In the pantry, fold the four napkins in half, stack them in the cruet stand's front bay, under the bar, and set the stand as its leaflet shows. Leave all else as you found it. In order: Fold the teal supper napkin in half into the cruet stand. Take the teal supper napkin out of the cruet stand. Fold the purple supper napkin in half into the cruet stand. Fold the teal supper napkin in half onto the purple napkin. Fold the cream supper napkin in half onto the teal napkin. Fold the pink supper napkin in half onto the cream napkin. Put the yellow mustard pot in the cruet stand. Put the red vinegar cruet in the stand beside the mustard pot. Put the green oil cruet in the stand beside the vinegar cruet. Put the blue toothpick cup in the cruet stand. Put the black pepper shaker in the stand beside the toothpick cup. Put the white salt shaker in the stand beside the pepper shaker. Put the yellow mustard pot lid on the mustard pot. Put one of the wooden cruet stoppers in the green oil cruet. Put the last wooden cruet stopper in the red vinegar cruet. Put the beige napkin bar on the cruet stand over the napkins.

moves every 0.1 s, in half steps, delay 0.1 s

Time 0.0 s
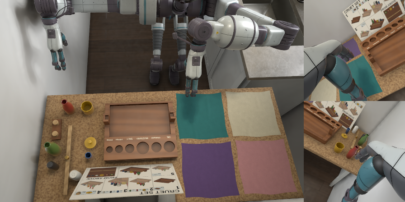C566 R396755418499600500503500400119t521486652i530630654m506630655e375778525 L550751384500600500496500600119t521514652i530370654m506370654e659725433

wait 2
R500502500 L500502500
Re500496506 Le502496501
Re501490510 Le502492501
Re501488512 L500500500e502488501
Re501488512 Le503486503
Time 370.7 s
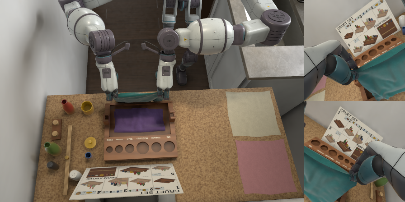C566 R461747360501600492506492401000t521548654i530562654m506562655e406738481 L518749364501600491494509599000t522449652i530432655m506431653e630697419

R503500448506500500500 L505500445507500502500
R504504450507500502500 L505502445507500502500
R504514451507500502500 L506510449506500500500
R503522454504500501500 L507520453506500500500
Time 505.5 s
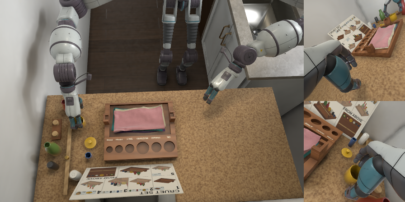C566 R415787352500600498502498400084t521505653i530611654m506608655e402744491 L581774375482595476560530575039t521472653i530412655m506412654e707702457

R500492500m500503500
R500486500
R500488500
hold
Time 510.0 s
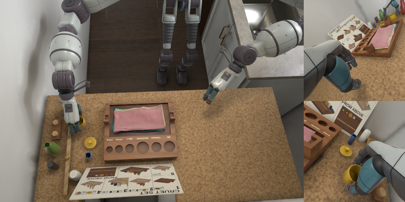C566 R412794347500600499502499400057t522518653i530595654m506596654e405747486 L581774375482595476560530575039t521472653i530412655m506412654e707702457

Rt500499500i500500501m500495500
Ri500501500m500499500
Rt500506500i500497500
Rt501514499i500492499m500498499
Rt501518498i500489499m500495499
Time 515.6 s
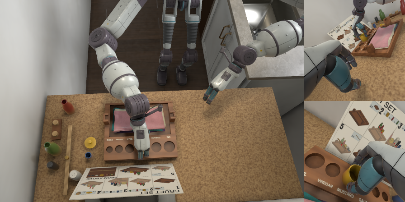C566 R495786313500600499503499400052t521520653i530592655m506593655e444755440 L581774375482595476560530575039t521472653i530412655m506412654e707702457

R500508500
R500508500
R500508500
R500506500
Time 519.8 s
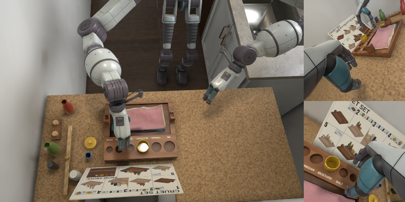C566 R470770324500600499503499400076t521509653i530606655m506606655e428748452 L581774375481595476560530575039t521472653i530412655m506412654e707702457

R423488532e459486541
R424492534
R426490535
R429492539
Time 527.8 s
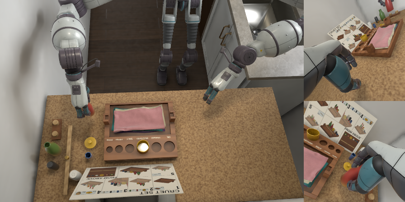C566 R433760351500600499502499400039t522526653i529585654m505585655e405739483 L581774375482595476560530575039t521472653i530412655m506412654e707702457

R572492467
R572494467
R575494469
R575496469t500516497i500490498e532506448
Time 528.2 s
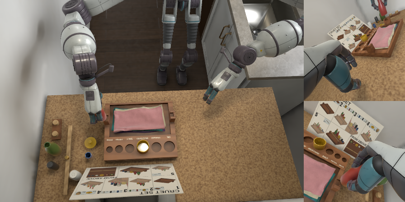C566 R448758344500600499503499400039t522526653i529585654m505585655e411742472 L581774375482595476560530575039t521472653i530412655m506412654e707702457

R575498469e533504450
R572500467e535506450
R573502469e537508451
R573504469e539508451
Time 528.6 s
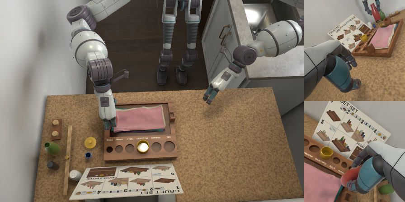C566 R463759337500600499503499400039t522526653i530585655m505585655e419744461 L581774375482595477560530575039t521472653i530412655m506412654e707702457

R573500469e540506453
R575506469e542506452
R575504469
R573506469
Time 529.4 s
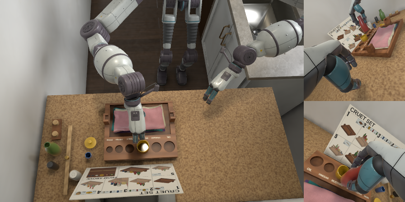C566 R493762323500600499503499400039t522526653i530585655m505585655e438746442 L581774375482595476560530575039t521472653i530412655m506412654e707702457

R570518468
R564530469e545506468
R559542471t499516497m501493497
R546548478
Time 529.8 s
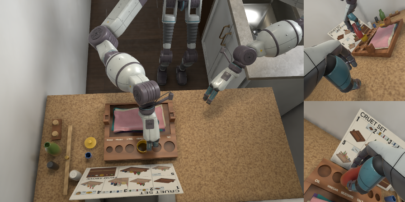C566 R507768316500600499503499400039t521526653i530585655m505585655e448748435 L581774375482595476560530575039t521472653i530412655m506412654e707702457

R530550486
R515540492
R503528497
R502516501
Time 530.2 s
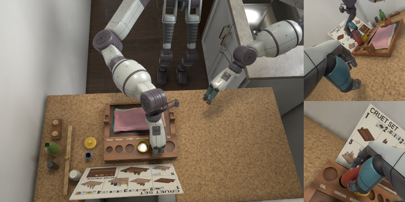C566 R511777314500600499503499400039t521526653i530585655m505585654e451752434 L581774375482595476560530575039t521472653i530412655m506412654e707702457

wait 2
R500498500
hold
R498500500
R498502499
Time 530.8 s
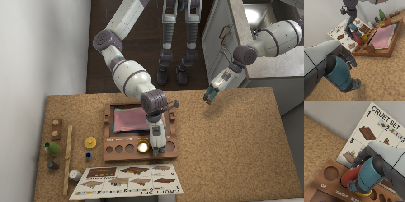C566 R511777314500600499503499400039t521526653i530585655m505585654e451753434 L581774375482595476560530575039t521472653i530412655m506412654e707702457

R500504498
R502504500
R500506502t501516497
R500506500
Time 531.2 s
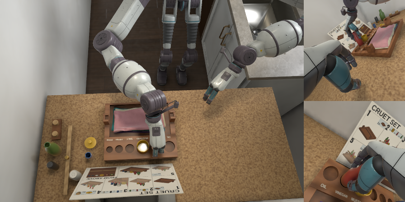C566 R511778314500600499503499400039t521526653i530585655m505585654e451753435 L581774375482595476560530575039t521472653i530412655m506412654e707702457

R500506500
R500506500
R500506500
R500506500
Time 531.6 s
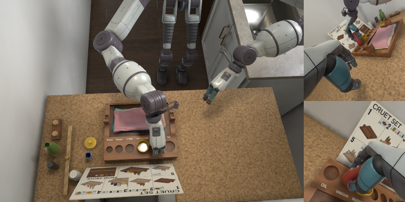C566 R511780314500600499503499400039t521526653i530585655m505585654e451754435 L581774375482595476560530575039t521472653i530412655m506412654e707702457

R500506500
R500508502
R500506500
R500506500
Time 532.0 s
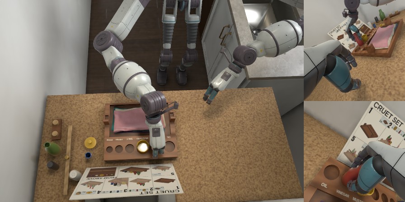C566 R511782314500600499503499400039t521526653i530585655m505585654e451755435 L581774375482595476560530575039t521472653i530412655m506412654e707702457

R500504500
R500504500
R500504500
R500504500
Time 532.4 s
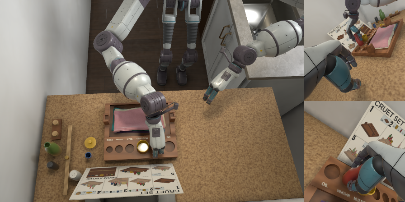C566 R511783314500600499503499400039t521526653i530585655m505585654e451755435 L581774375482595476560530575039t521472653i530412655m506412654e707702457

R500504500
hold
hold
Rt501508499i500495499m500496499
Rt499500500i500499500m500499500
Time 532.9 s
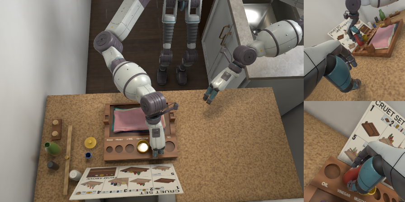C566 R511783314500600499503499400040t521525653i530585655m505585654e451756435 L581774375482595476560530575039t521472653i530412655m506412654e707702457

Rt500499500i500501500m500501500
hold
Rt500500499i500501500m500501500
Rt500499500i500501500m500501500
Rt500495500i500505500m500506500
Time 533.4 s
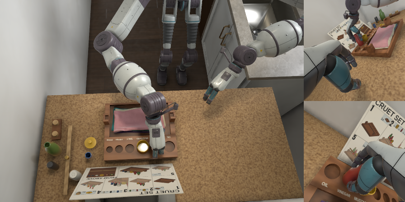C566 R511783314500600499503499400044t521523653i530587655m505587654e451756435 L581774375482595476560530575039t521472653i530412655m506412654e707702457

Rt500493500i500511499m500512499
Rt500491500i500513500m501513500
Rt500491500i500512500m501511500
Rt500490500i500510500m500510500
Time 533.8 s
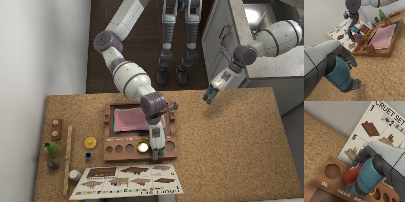C566 R511783314500600499503499400066t521514653i530601655m506601654e451756435 L581774375482595476560530575039t521472653i530412655m506412654e707702457

Rt500494500
Rm500504500
hold
hold
Rt501501500
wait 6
R500492500
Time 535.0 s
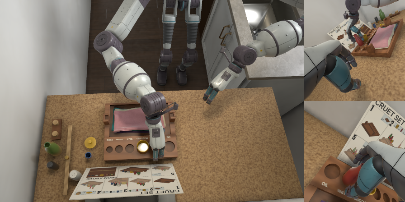C566 R511783314500600499503499400078t522509653i530607654m506607654e451756435 L581774375482595476560530575039t521472653i530412655m506412654e707702457

R500482500e499486496
R500466500e499478494
R499454502
R489442507502502500500
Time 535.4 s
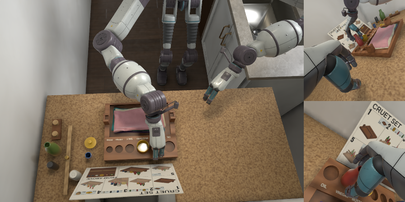C566 R511777314500600498503498400078t522509653i530607654m506607654e451752434 L581774375482595476560530575039t521472653i530412655m506412654e707702457

R476434510
R454444514500504500500
R435464519500508500500
R422478520502510500500e454486528
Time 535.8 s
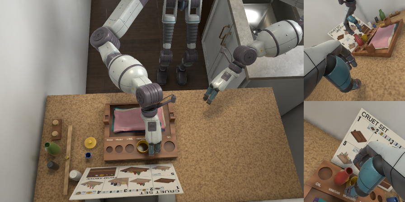C566 R503766317500600499499499400078t522509653i530607654m506607654e446748437 L581774375481595476560530575039t521472653i530412655m506412654e707702457

R421482520502510500500e454486530
R420486518500510500500e455490532
R421490520500512500500
R421496522500512500500
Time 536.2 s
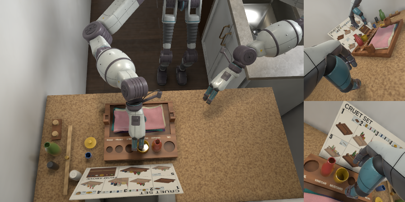C566 R486763321500600499491499400078t522509653i530607654m506607654e436746443 L581774375481595476560530575039t521472653i530412655m506412654e707703457

R421496522500510500500
R419498523502510500500
R420500525502512500500
R422502526500512502500e460490539
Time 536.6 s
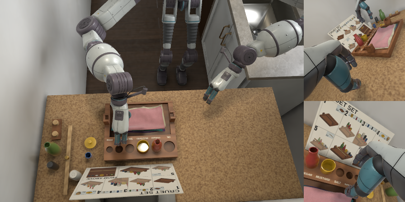C566 R469762327501600499483499401078t522509653i530607654m506607654e428746451 L581774375481595476560530575039t521472653i530412655m506412654e707702457

R422500526500512502500e461488541
R422498526500512500500e463490540
R422500528502512500500
R422502528502512500500
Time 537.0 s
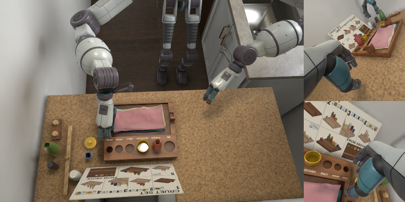C566 R453762333500600499475499403078t522509653i530607654m506607654e420744460 L581774375481595476560530575039t521472653i530412655m506412654e707703457

R422500526500512500500
R420502526500512500500
R422500528500510500500
R422500528500510500500e471486540
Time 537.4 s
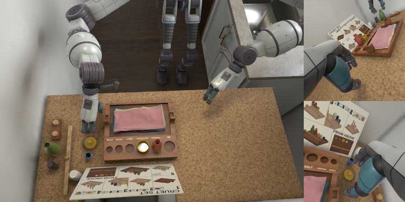C566 R436762338500600499467499406078t522509653i530607654m506607654e413743469 L581774375481595476560530575039t521472653i530412655m506412654e707703457

R422500526500512502500e473484540
R420500526500512502500
R421500524500512500500
R420500525500512500500
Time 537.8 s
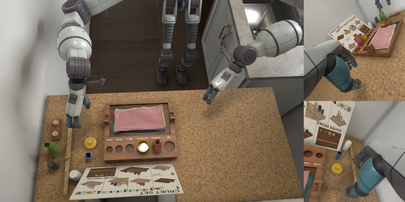C566 R420762344500600499459499409078t522509653i530607654m506607654e408740477 L581774375481595476560530575039t521472653i530412655m506412654e707703457

R421502524500512500500
R421502522500510500500
R421504520500510500500
R420508518500510500500e486486526
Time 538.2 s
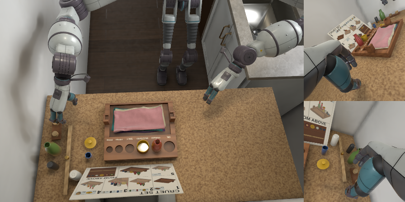C566 R403763349500600499452499412078t522509653i530607654m506607654e405739483 L581774375481595476560530575039t521472653i530412655m506412654e707702457

R422510518500510502500
R432508515500510502500
R448508513500508500500
R463506507
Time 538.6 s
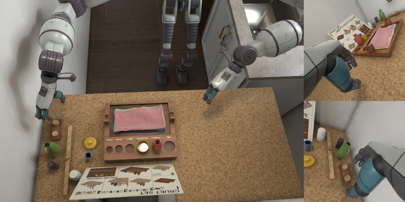C566 R389764353500600499446499416078t522509653i530607654m506607654e403737487 L581774375482595476560530575039t521472653i530412655m506412654e707702457

R474502504500502500500
hold
R498500500
hold
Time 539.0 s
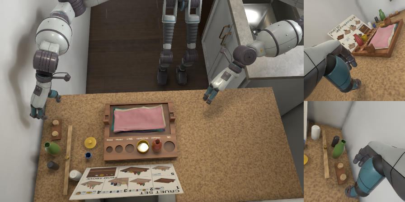C566 R386765353500600499446500416078t522509653i530607654m506607654e403737487 L581774375482595476560530575039t521472653i530412655m506412654e707702457

hold
B501500500
B508500500
B522500500
B538500499
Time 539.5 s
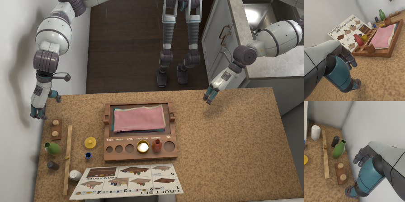C566 R386764352500600499446499416078t522509653i530607654m506607654e403737484 L581773374482595476560530574039t521472653i530412655m506412654e707702454

B551500499
B558500499
B559500499
B555500499
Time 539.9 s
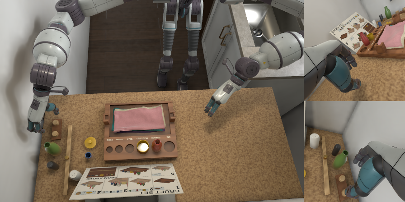C566 R386765330500600499445500416078t522509653i530607654m506607654e403737462 L581775351482595477560530574039t521472653i530412655m506412654e708703430

B546500499
B534500499
B518500499
hold
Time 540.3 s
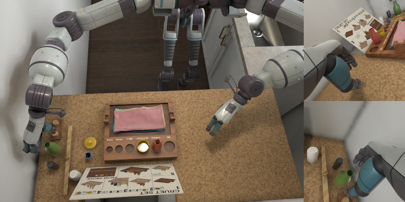C566 R386766312500600500445500416078t522509653i530607654m506607654e404737447 L581775333481596477560530574039t521472653i530412655m506412654e708702415

hold
hold
hold
R500506494
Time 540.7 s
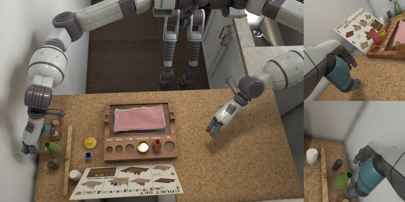C566 R386764314500600499445499416078t522509653i530607654m506607654e403737448 L581773335481595476560530574039t521472653i530412655m506412654e708702415

hold
hold
hold
hold
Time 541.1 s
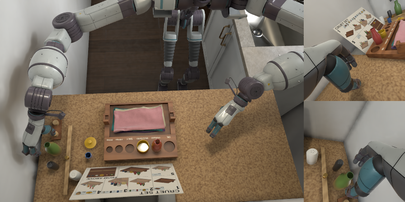C566 R386765313500600499445500416078t522509653i530607654m506607654e403737447 L581774334481595477560530574039t521472653i530412655m506412654e708702415

hold
R501506498
R503510497
R505512497
